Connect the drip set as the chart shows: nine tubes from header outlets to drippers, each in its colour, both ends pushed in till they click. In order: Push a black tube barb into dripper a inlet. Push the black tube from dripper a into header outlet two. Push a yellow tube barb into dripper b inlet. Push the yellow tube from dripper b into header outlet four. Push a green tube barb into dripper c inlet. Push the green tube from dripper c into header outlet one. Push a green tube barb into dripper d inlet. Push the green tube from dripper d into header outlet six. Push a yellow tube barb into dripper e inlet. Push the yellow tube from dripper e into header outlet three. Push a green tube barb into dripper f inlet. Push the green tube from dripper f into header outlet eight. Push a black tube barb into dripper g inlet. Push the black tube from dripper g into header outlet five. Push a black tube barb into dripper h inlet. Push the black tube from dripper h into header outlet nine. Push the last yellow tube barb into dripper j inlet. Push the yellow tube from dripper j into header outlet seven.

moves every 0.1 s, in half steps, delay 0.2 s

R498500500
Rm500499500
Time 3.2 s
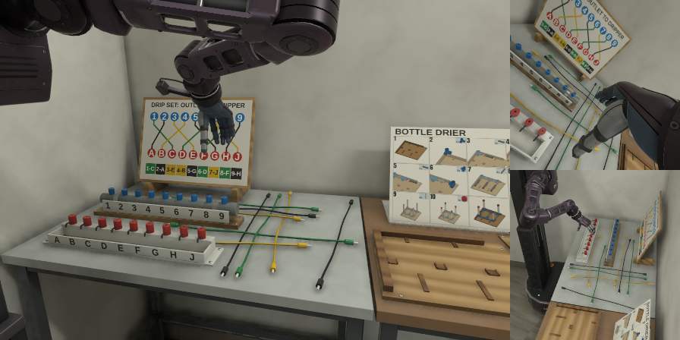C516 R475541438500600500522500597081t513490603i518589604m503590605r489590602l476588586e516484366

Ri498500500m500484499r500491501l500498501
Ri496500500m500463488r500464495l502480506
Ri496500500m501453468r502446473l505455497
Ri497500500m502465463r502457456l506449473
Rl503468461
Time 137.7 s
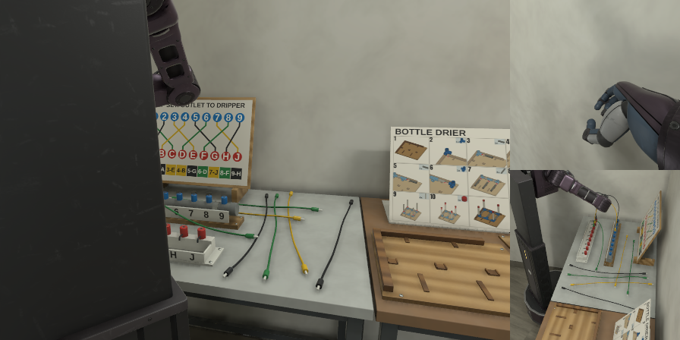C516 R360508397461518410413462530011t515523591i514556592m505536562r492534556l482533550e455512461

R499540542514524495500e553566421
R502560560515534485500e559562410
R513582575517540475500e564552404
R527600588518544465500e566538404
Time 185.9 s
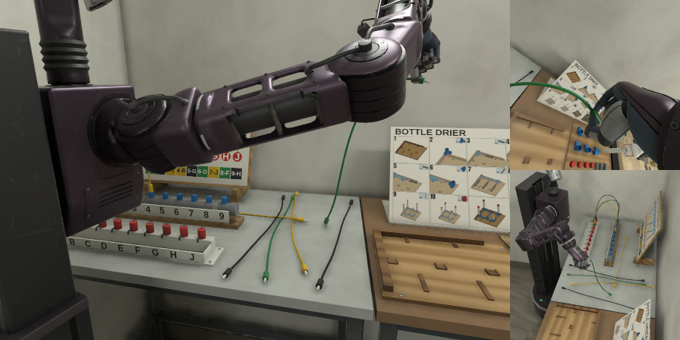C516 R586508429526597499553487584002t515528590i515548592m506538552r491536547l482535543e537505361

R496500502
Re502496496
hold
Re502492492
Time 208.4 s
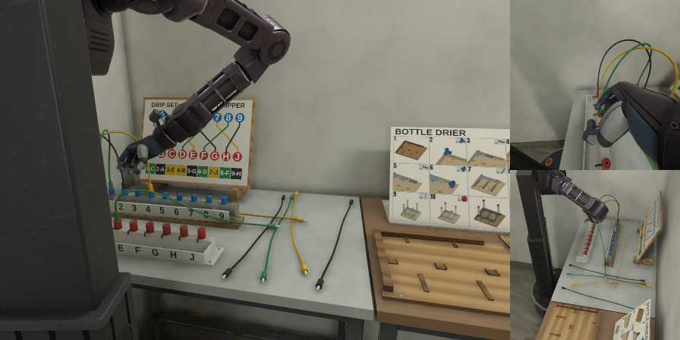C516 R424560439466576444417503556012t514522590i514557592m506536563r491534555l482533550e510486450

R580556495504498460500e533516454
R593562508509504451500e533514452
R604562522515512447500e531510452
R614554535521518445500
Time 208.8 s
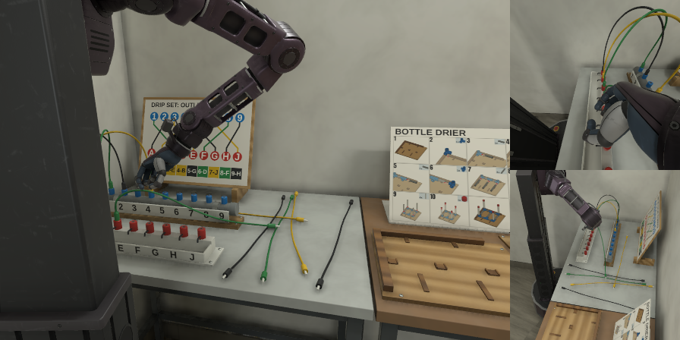C516 R440571436487581443418524552012t514522590i514557592m506536563r491534555l482533550e517490440

R623546547529526442500
R626534554535530442500
R626518558539534446500
R624502559541534449500
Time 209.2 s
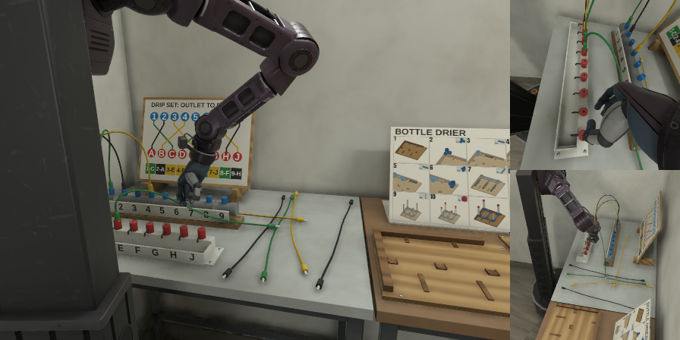C516 R465583445514589457441543569012t514522590i514557592m506536563r491534555l482533550e523490430

R616490557543534455500
R606478556546530461500
R593470548544526467500
R581464541542522471500
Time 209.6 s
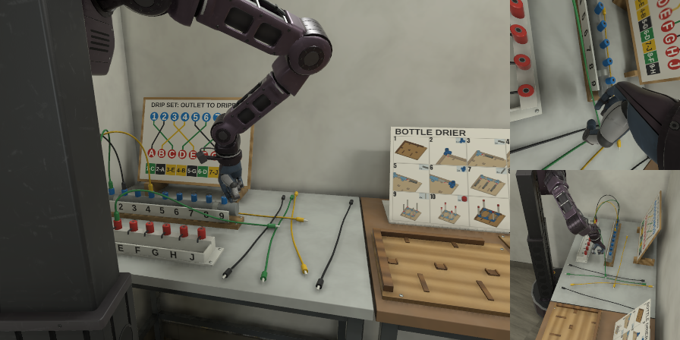C516 R494582459539590479478531593012t514522590i514557592m506536563r491534555l482533550e527489422

R566464534537518478500
R552468527531514482500
R535474520523510487500
R521482513515506491500
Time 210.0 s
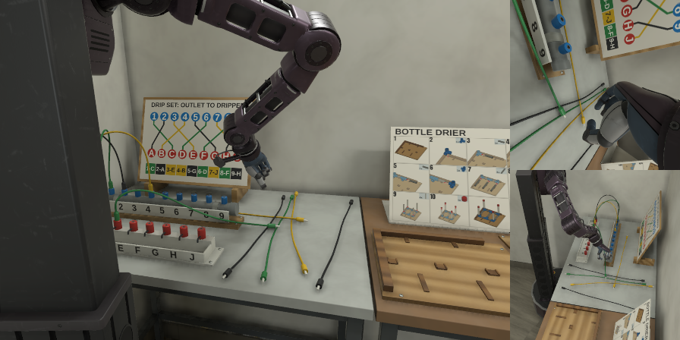C516 R509575466550586495494509599012t514522590i514557592m506536563r491534555l482533550e529487418

R508492506
hold
hold
hold
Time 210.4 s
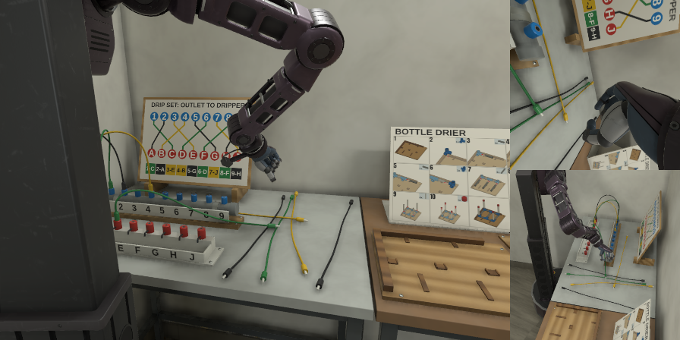C516 R513572469555584500498501600012t514522590i514557592m506536563r491534555l482533550e529487417

hold
hold
R496498500
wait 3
R498532498502500500500
R498566498
R498584500
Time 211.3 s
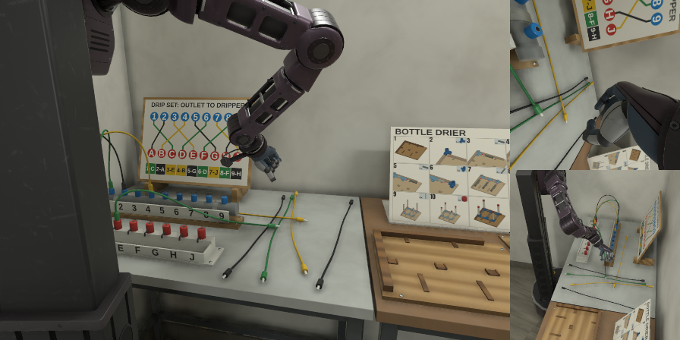C516 R513574468555584501498500600012t514522590i514557592m506536563r491534555l482533550e529488418

R498582502
R498574500
R498560498e473540516
R498542498
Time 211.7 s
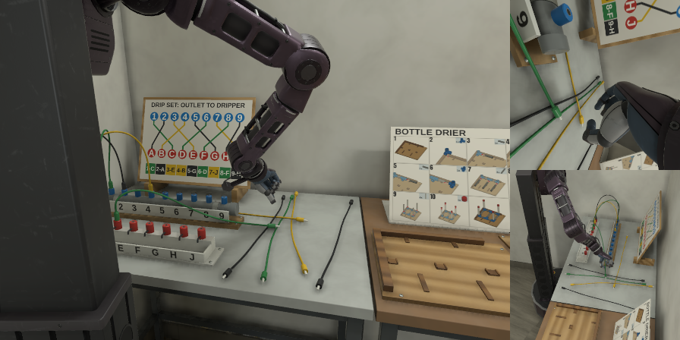C516 R513592469555584501499500600012t514522590i514557592m506536563r491534555l482533550e522500421

R498522500
R498512500
R498506500
hold
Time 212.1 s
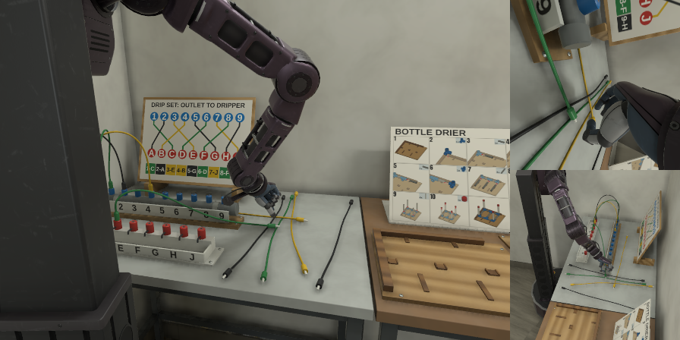C516 R513598469555584501499500600012t514522590i514557592m506536563r491534555l482533550e519504423

R498500500
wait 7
R500498500
hold
hold
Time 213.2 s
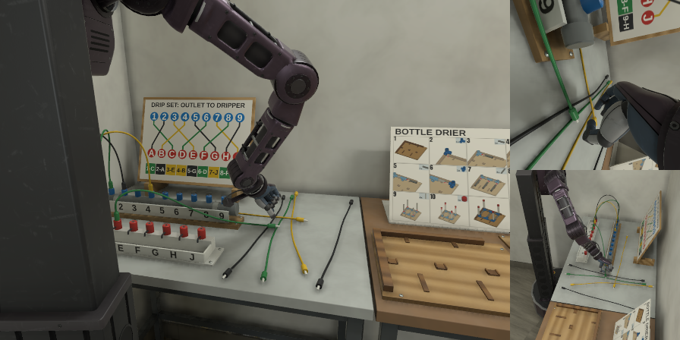C516 R513598469555584501499500600012t514522590i514557592m506536563r491534555l482533550e519504423

hold
R492522494500504500500
R487542491500506500500
R490544493
R496530498500502498500
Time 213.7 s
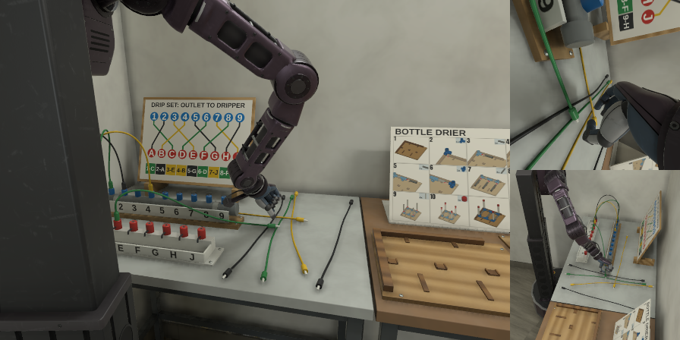C516 R512603468555584500501500600012t514522590i514557592m506536563r491534555l482533550e517508423

R498518500
R498510500
R500504500
hold
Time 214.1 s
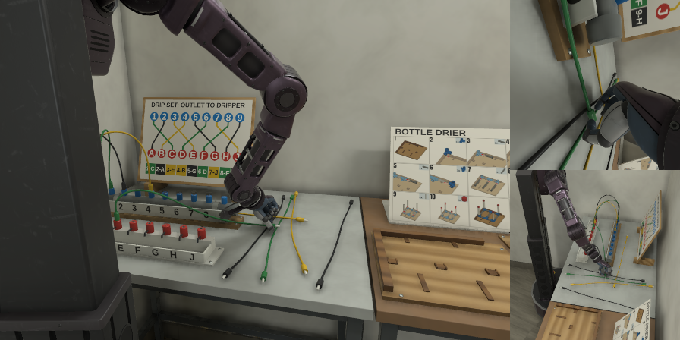C516 R512607467555583499502500600012t514522590i514557592m506536563r491534555l482533550e513511424

hold
Rt500505500i501495500
hold
Ri501494500
Ri500495500
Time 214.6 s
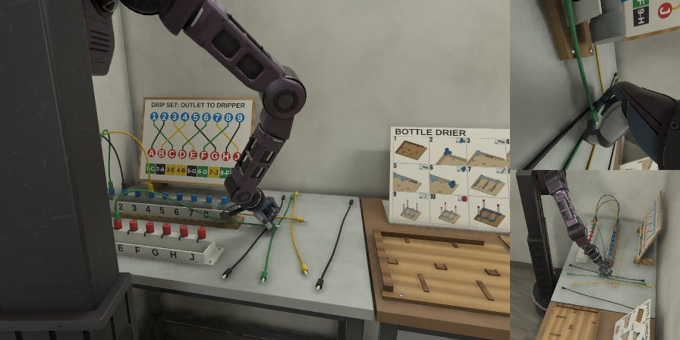C516 R512608468555583499502500600007t514526590i515553592m506536563r491534555l482533550e513511424

Rt500501500i500495500
Rt500497500i500499499
Rt500504498i501494497m500500499r500500499
Rt501510495i502489494m500500497r500500497l501500498
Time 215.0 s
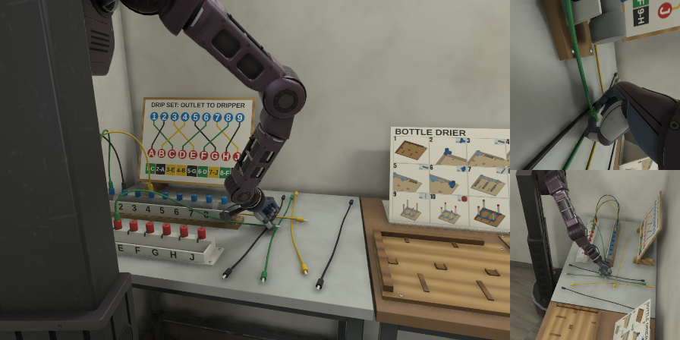C516 R512608468555583499502500600004t514527591i515549593m506536563r491534555l482533550e513511424

Rt502514493i503486492
Rm500500497
Rt502514493m500500497r500500498l501500498
Rr500500498
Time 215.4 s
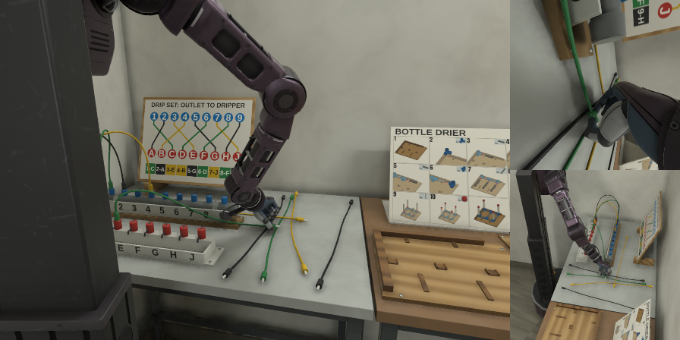C516 R512608468555583499502500600003t515527591i515548592m506536560r491534553l483533548e513511424

Ri503486491m500500497r500500498l500500498
R496496498
R494480500500500504500m500500497r500500498l500500498
R488458503498498508500
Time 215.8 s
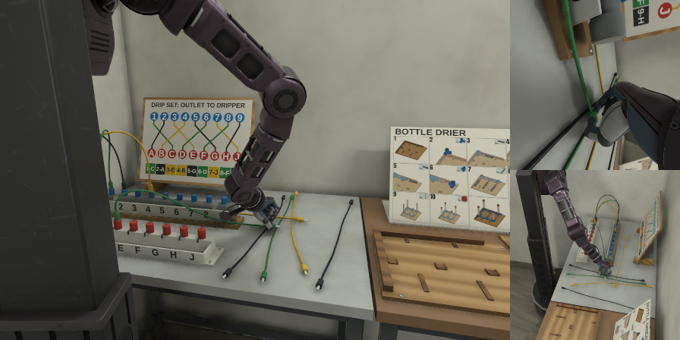C516 R512608467555583499502500600003t515527591i515548592m506536556r492534551l482533546e513511424

R476438505497498516500e540446498
R467426510495496524500t502515492m500501499r500501498l500501499e544436495
R457416513496494532500e545428489
R451408515494494536500
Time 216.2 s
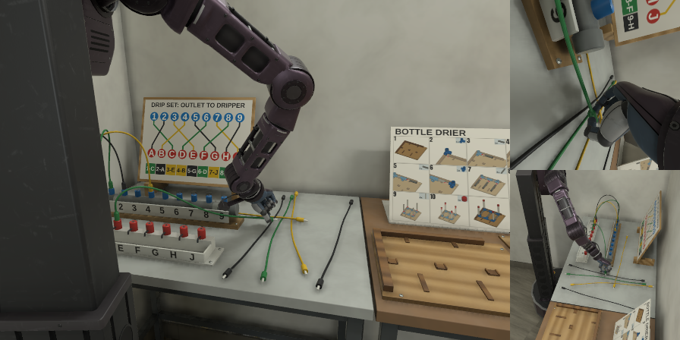C516 R507596469546589499500502600003t515527591i516548592m506537554r492534549l482533544e521502423

R449408515494494538500
R447408515494494540500
R447406515494494540500
R447408517494492540500
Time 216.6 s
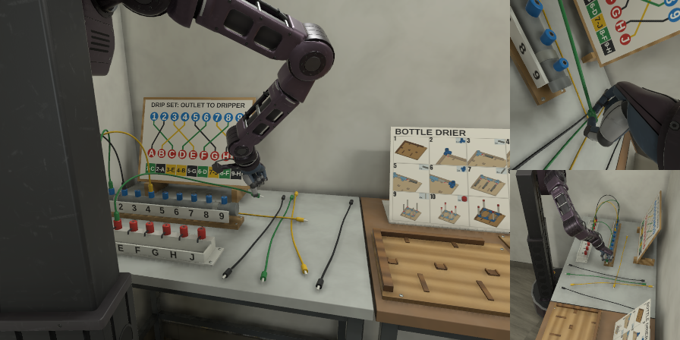C516 R498580471524597497495504600003t515527591i516547592m506537553r492535548l482534544e528488419

R447412517494492540500
R445418517494494540500
R441428520494494538500
R437440520494494538500
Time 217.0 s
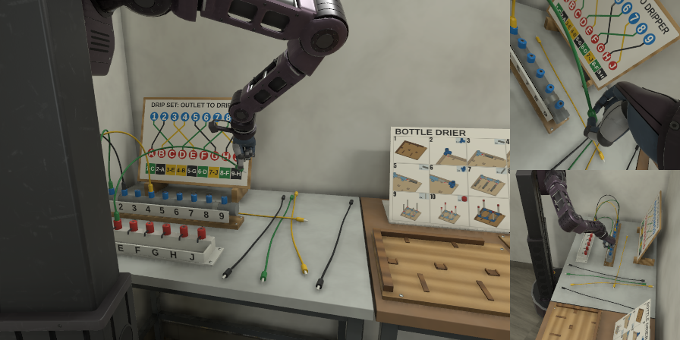C516 R485560475493599493488506599003t515527591i516547592m506537553r492535548l482534544e532478415

R433450520494494540500
R431454520494494540500
R431458520494492538500e494490528
R431460518494492538500e490494533
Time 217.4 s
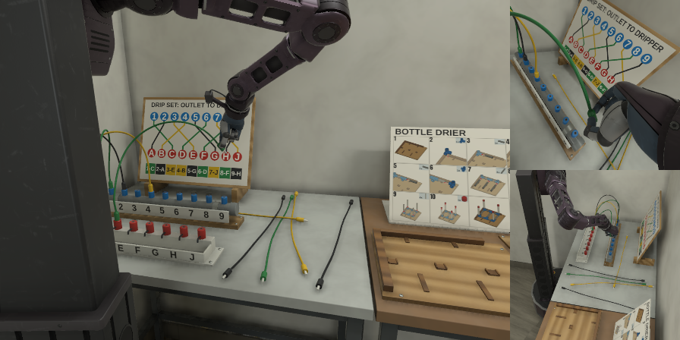C516 R473549478469594489483506598003t515527591i516547592m506537553r492535548l482534544e532476418

R431462518494494538500
R431472518492494539500
R437496518494494536500
R443526516496496534500
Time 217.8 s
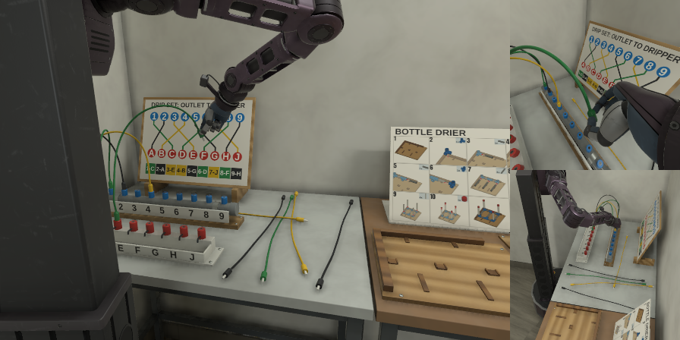C516 R456540483443580482475505597003t515527591i516547592m506537553r492535548l482534544e529476425

R449560513496496530500
R453584511496496526500
R460594508497496524500
R468598506497498520500
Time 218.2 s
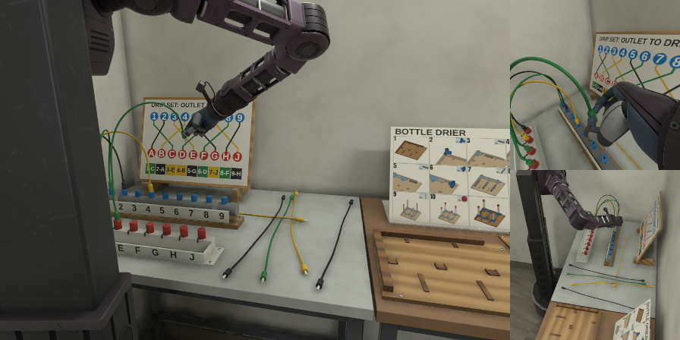C516 R446548486429567477472502596003t515527591i516547592m506537553r492535548l482534544e522492429

R478594501499500514500
R486588499500500508500
R494576498
R496562498
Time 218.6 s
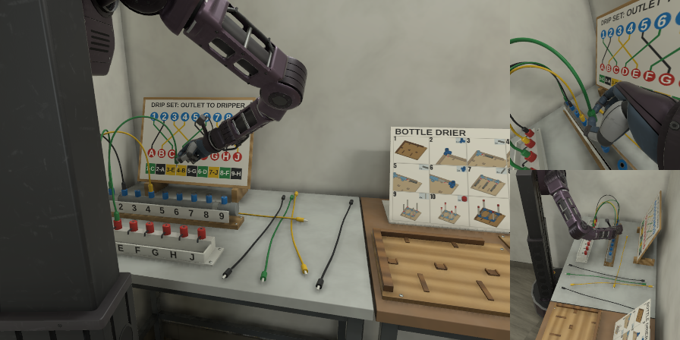C516 R441567487421557475470500595003t515527591i516547592m506537553r492535548l482534544e510513426

R498542500
R498524498e488508505
R500512498e496500506
R500508500e496502502
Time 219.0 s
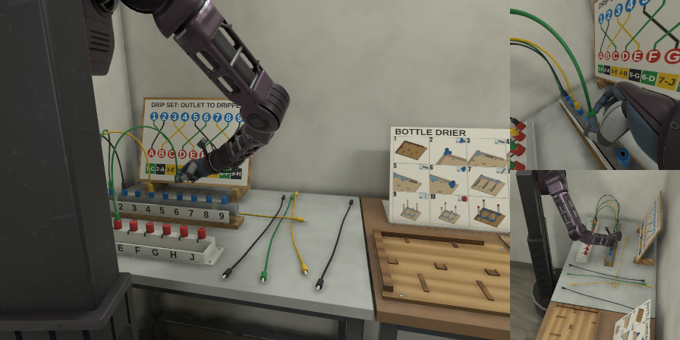C516 R440579487421556475470500595003t515527591i516547592m506537553r492535548l482534544e504519426

hold
hold
Rt500515492i503486491m500501499r500501499l500501499
hold
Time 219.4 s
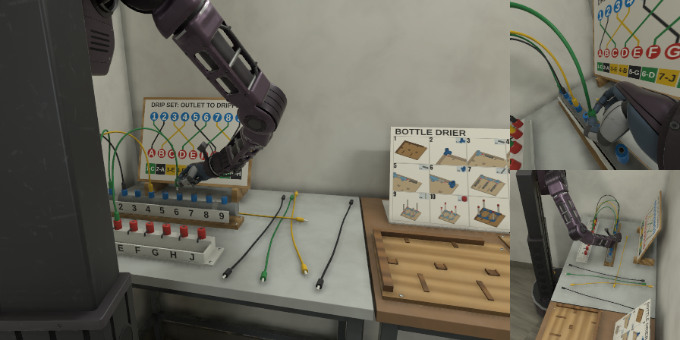C516 R440580487421556475470500595003t515527591i516547592m506537553r492535548l482534544e504520426

hold
hold
hold
hold
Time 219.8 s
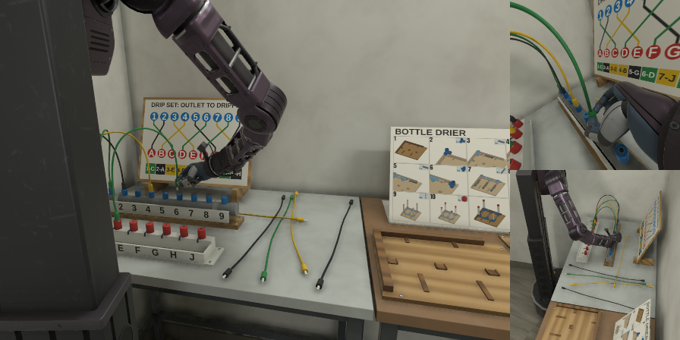C516 R440580487421556475470500595003t514527591i515548592m506538553r492535547l482535543e504520426

R500504502502500496500
R502510504502500492500
R502514502
R500514500
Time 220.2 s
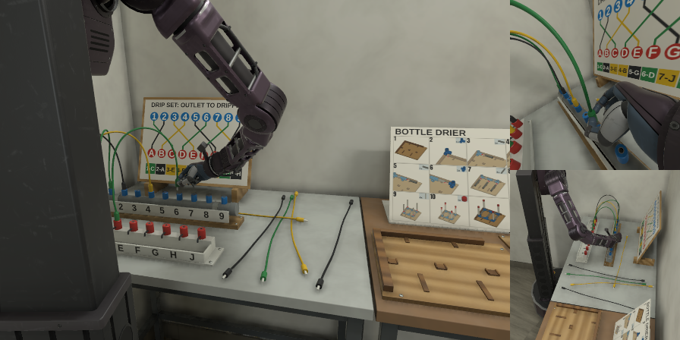C516 R441581488423559476470500595003t514527591i515548592m506538552r492535547l482535543e504520426

R498514498
R498514498
R498512498
R500508498t502510495i502491495r500501500l500501500
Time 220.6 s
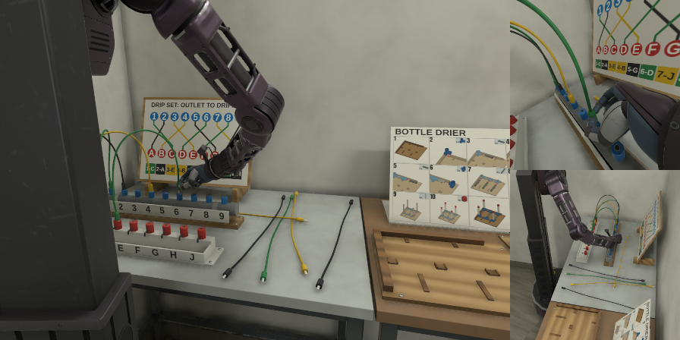C516 R441585487423559476470500595000t514533588i517541589m506538552r492535547l482535543e502521427

R500504498
Rt500502502i499501502m499498510r500498509l501498507
Rt500503502
Ri500501501
